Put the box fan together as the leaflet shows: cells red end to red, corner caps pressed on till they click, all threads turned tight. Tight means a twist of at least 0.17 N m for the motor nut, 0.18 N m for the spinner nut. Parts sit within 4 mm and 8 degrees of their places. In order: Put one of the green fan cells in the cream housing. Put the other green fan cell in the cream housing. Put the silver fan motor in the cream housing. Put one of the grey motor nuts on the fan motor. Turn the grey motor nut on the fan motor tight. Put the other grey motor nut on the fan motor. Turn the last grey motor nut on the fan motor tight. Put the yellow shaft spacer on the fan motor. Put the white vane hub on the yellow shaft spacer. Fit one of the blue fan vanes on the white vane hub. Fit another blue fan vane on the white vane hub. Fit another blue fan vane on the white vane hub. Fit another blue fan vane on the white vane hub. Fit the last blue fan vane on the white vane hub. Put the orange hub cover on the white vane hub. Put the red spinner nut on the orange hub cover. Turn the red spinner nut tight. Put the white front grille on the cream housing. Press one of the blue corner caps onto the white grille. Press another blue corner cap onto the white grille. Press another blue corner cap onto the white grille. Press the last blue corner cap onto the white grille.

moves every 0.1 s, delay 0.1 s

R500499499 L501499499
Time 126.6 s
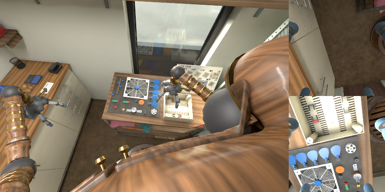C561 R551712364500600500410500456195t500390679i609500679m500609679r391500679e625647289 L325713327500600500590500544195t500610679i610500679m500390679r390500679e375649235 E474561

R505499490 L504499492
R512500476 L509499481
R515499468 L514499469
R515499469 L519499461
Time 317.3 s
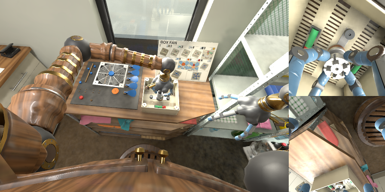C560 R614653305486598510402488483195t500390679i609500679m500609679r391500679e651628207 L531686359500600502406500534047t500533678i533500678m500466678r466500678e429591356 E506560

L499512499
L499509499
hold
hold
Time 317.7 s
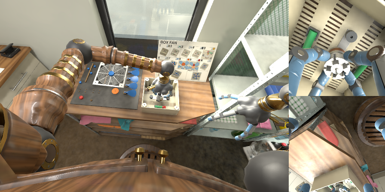C560 R614653305486599510402488483195t500390679i609500679m500609679r391500679e651628207 L531691359501600502406500534047t500533678i533500678m500466678r466500678e430594355 E506560

hold
Lt500490495i488497495m499515493r517500492
Lt500497499i496499499m500505498r506500498
L500500500t500501500i501500500m500499500r499500500
Lt500501500i501500500m500499500r499500500
Lt500501500i501500500m500498500r498500500
Lt500502500i502499500m500498500r498500500
L499500499t500503500i504499500m500496500r496500500
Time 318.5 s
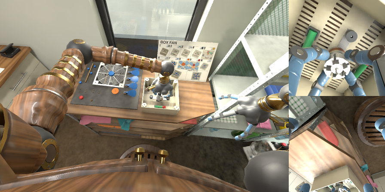C560 R614653305486598510402488483195t500390679i609500679m500609679r391500679e651628207 L531692359501600502406500534053t500535678i535501678m500463678r464500679e430594355 E506560

Lt500503500m500498500r497500500
hold
Lt500502500m500499500r499500500
Li501500500r499500500
Lt500502500i502500500
hold
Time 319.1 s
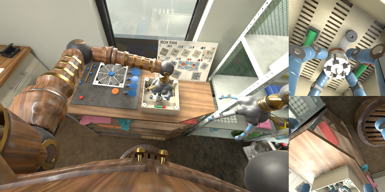C560 R614653305486598510402488483195t500390679i609500679m500609679r391500679e651628207 L531692359501600502406500534060t500540678i540500678m500460678r460500679e430594355 E506560

Li501500501
L499498499
L499493499
L499487499
L499481499e500489503
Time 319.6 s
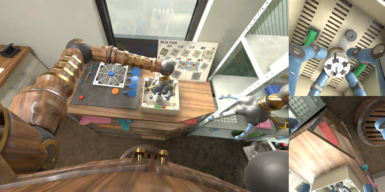C560 R614653305486598510402488483195t500390679i609500679m500609679r391500679e651628207 L531690359501600502406500534061t500541678i541500679m500460678r460500679e429594355 E506560

L499477500e501485504
L499477500
L499481499
L499489499
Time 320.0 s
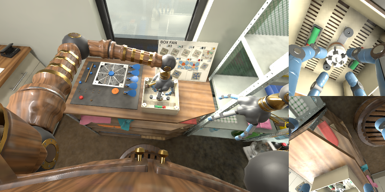C560 R614653305486598510402488483195t500390679i609500679m500609679r391500679e651628207 L531680359501600502406500534061t500541678i541500679m500460678r460500679e428588357 E506560

L499496499
hold
hold
Lt500513500i495500501m500505501r505500501
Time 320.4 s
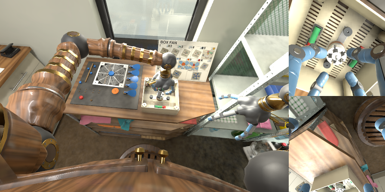C560 R614653305486598510402488483195t500390679i609500679m500609679r391500679e651628207 L531678359501600502406500534061t500541678i541500679m500460678r460500679e428587357 E506560

Lt500519504
Lt500519503i495500501m500512496r505500501
Lt500519502i495500501m500512496r505500501
Lt500520500i494500500m500512495r506500500
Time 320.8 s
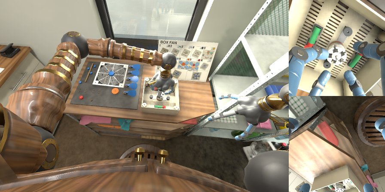C560 R614653305486598510402488483195t500390679i609500679m500609679r391500679e651628207 L531678359501600502406500534073t500561682i536500680m500469677r465500680e428587357 E506560

Lt500520499i493500499m500511494r507500499
Lt500520498i492500498m500511494r508500498
Lt500520497m500511494r506500499
Lt500520495i496500499m500510493
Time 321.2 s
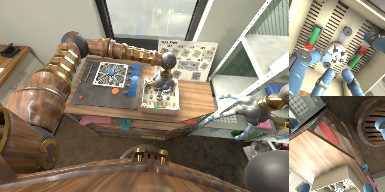C560 R614653305486598510402488483195t500390679i609500679m500609679r391500679e651628207 L531678359501600502406500534086t500588680i528500680m500483670r473500679e428587357 E506560

Lt500519495m500510493
Lt500519493m500510493
Lt500519492m500509492
L499498499t500516493m500509492
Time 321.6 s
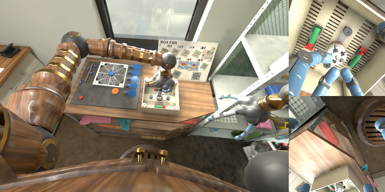C560 R614653305486598510402488483195t500390679i609500679m500609679r391500679e651628207 L531678359501600502406500534099t500614673i525500679m500495662r475500679e428587357 E506560

L499491499t500511495m500509492
L496484499t500508497m500508492
L482486502500498501500t500507497m500508491
L464494505500496502500t500506497m500508491e473491497
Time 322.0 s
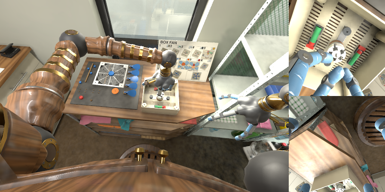C560 R614653305486598510402488483195t500390679i609500679m500609679r391500679e651628207 L530674359501600502406500534104t500629666i525500679m500506651r475500679e427585357 E506560

L449500508499494502500t500507497m500507491e459492493
L440503510499492502500t500506497m500507491e451497488
L436505510500492503500t500506496m500506490e450497485
L436505509500492503500t500507495m500506490e452494483
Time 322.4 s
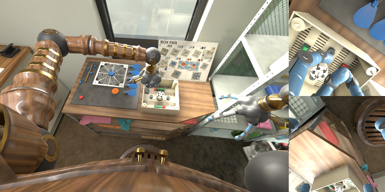C560 R614653305486598510402488483195t500390679i609500679m500609679r391500679e651628207 L506675363497600501403497524104t500638662i525500679m500515640r475500679e410582353 E506560

L437505510500492503500m500506490e455494481
L438507510500493503500t500505497m500505490e458496479
L444513509500493503500t500505497m500505490e463501479
L453519507500494503500t500506495m500504490e473503483
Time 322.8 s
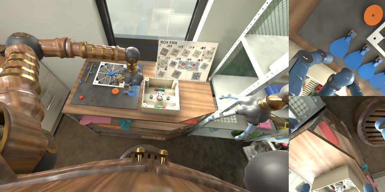C560 R615653305486598510402488483195t500390679i609500679m500609679r391500679e651628207 L479678368493600501401493513105t500646657i525500679m500522627r475500679e388580344 E506560

L471524504m500504490
L488525501500499501500t500501498m500502492
L497516499t500501499m500501494
hold
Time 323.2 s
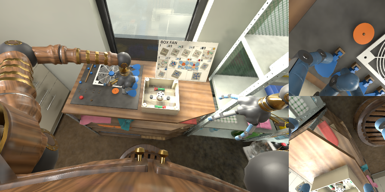C560 R615653305486599510402488483195t500390679i609500679m500609679r391500679e652628207 L468688369492600500401492508105t500650653i525500679m500526616r475500679e380584338 E506560

L500499499t500501499
hold
L499501499
L499509499
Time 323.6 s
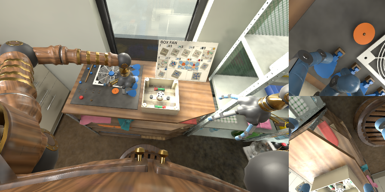C560 R615653305486598510402488483195t500390679i609500679m500609679r391500679e651628207 L468689369491600501401491508106t500651652i525500679m500526614r475500679e380584338 E506560

L500517499
L500518499
L499514500
L499511499
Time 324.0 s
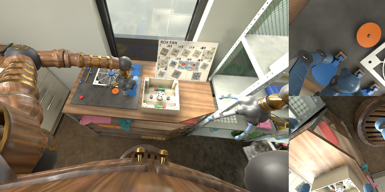C560 R615653305486599510402488483195t500390679i609500679m500609679r391500679e651628207 L468696369491600500401491508106t500651652i525500679m500526614r475500679e382588338 E506560

L499508499
L499504499
hold
hold
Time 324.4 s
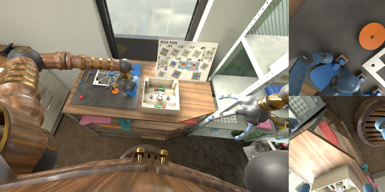C560 R615653305486599510402488483195t500390679i609500679m500609679r391500679e651628207 L468699369491600500401491508106t500651652i525500679m500526614r475500679e382591338 E506560

hold
Li495500500r505500500
hold
Li495500500r505500500
Li495500500r505500500
Li495500500r505500500
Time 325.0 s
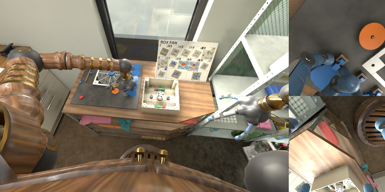C560 R615653305486599510402488483195t500390679i609500679m500609679r391500679e651628207 L468699369491600501401491508106t500651652i520500679m500526614r480500679e382591338 E506560

Li495500500r505500500
Li495500499r505500499
Li495500499r505500499
Li495500499r506500499
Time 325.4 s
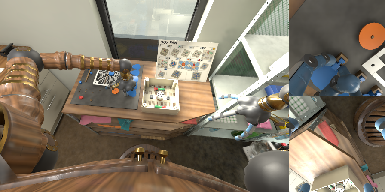C560 R615653305486599510402488483195t500390679i609500679m500609679r391500679e651628207 L468699369491600501401491508106t500651652i517500680m500526614r483500680e382591338 E506560

Li494501499
Li493501498
hold
L499499500i493500497r506499497
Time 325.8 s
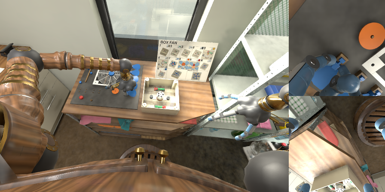C560 R615653305486598510402488483195t500390679i609500679m500609679r391500679e651628207 L468698369491600501401491508106t500651652i516500681m500526614r483500682e382591338 E506560

L498492500e500493502
L499481499e497486502
L500466499e495479502
L501455498500497500500r505500498
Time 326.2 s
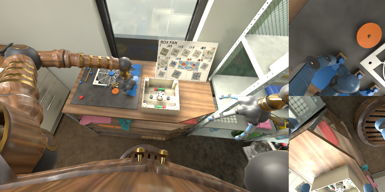C560 R615653305486599510402488483195t500390679i609500679m500609679r391500679e651628207 L468694369491600501401491508106t500651652i515500681m500526614r484500681e381587338 E506560

L510456498501485499500
L521465497502472498500
L528480496503463497500e515509508
L531493496503458496500e518516508
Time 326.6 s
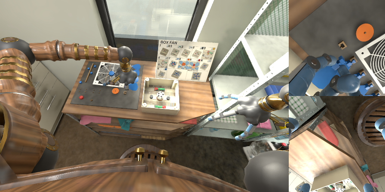C560 R615653305486598510402488483195t500390679i609500679m500609679r391500679e651628207 L473676369493600501401493485106t500651652i515500681m500526614r484500681e381581339 E506560

L533499496502457496500e520523507
L533499496502457496500e521525506
L532498495502457496500e521524505
L531498495501457496500e521524504
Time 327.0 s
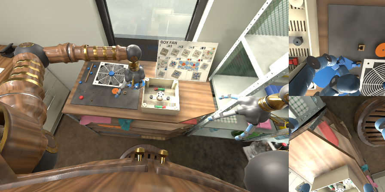C560 R615653305486599510402488483195t500390679i609500679m500609679r391500679e651628207 L488675368497600502432499427106t500651652i514500681m500526614r484500681e389590342 E506560

L531498495501457495500e521524503
L531499495501457495500e522525502
L531499496500457496500e524526501
L532498495499457496500e526524501
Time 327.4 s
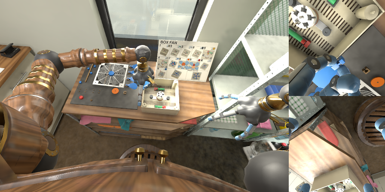C560 R615653305486599510402488483195t500390679i609500679m500609679r391500679e651628207 L502674366502600503493503400106t500651652i514500681m500526614r484500681e399600344 E506560

L532498495499457495500e525524499
L531500495499458495500e525526497
L528505496499460495500e525526495
L525512496499465496500e522526493
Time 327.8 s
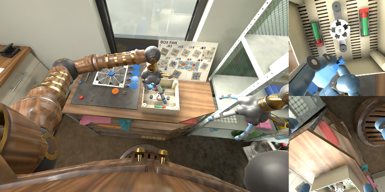C560 R615653305486599510402488483195t500390679i609500679m500609679r391500679e651628207 L517673365506600503557499418106t500651652i514500681m500526614r484500681e410612344 E506560

L515521497499478497500e514522492
L505526498500492498500e505516492
L500517499501498499500
hold
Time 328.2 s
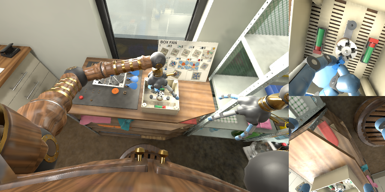C560 R614653305486599510402488483195t500390679i609500679m500609679r391500679e651628207 L525682364509600503582495443106t500651652i514500681m500526614r484500681e416621341 E506560

hold
hold
L499500500499500502500
L500501500498499504500
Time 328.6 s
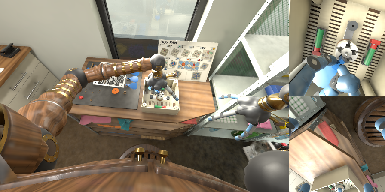C560 R615653305486598510402488483195t500390679i609500679m500609679r391500679e651628207 L525683364509599504582495443106t500651652i514500681m500526614r484500681e417622340 E506560

L500501500497499505500
L500500500497498505500
L500500499
L499501499
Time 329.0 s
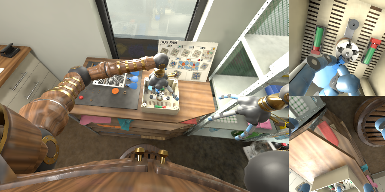C560 R614653305486599510402488483195t500390679i609500679m500609679r391500679e651628207 L525684364502600500584498445106t500651652i514500681m500526614r484500681e422620342 E506560

hold
L499501499
hold
L499501499
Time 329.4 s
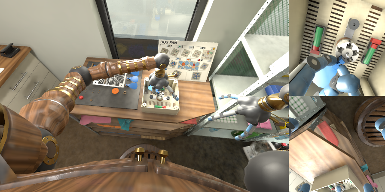C560 R614653305486599510402488483195t500390679i609500679m500609679r391500679e651628207 L525685364502600500584498446106t500651652i514500681m500526614r484500681e422621342 E506560

L499501499
L499501499
hold
L499500499
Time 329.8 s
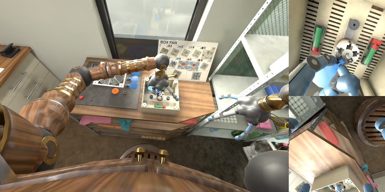C560 R614653305486598510402488483195t500390679i609500679m500609679r391500679e651628207 L525685364502600500584499446106t500651652i514500681m500526614r484500681e422621342 E506560

hold
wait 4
L499500500
L499503500
L499507499
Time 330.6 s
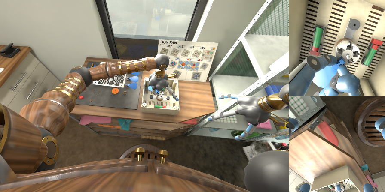C560 R614653305486598510402488483195t500390679i609500679m500609679r391500679e651628207 L525686364502600500584498446106t500651652i514500681m500526614r484500681e422621342 E506560

L499507499499500498500
L499506499498500497500
hold
L499501499
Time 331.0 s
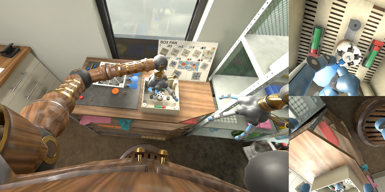C560 R615653305486598510402488483195t500390679i609500679m500609679r391500679e651628207 L525689364504600498584496446106t500651652i514500681m500526614r484499681e421623341 E506560

Lr505502498
hold
Li505500501r495500501
hold
Li505500501r495500501
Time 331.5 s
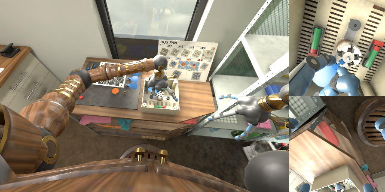C560 R615653305486598510402488483195t500390679i609500679m500609679r391500679e651628207 L525689364504600498584495446106t500651652i516500681m500526614r483498682e421623340 E506560

Li505500500r495501500
Li504500500r495501500
Li502500500r495501500
Li501500500r499500500
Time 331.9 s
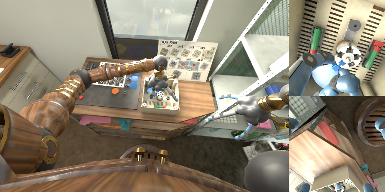C560 R614653305486598510402488483195t500390679i609500679m500609679r391500679e651628207 L525689364504600498584495446106t500651652i522500682m500526614r477499682e421624340 E506560

Li502500499r501500498
Li505500500r500501499
Li504500500r498501499
Li502500499r498501499
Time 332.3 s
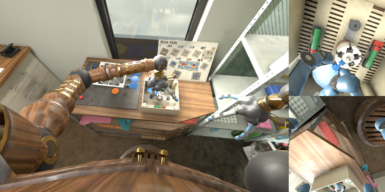C560 R614653305486598510402488483195t500390679i609500679m500609679r391500679e651628207 L525689364504600498584495446106t500651652i525500681m500526614r476500681e421624340 E506560

hold
Li499500498r500500499
L499498499
L499491499e500494504
L499484498e501491506
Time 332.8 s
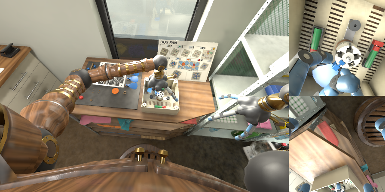C560 R614653305486598510402488483195t500390679i609500679m500609679r391500679e651628207 L525688364504600498584495446106t500651652i524500679m500526614r475500679e421623340 E506560

L498484494498500501500
L497488489496500503500
L497493485495501504500
L496497484494501504500
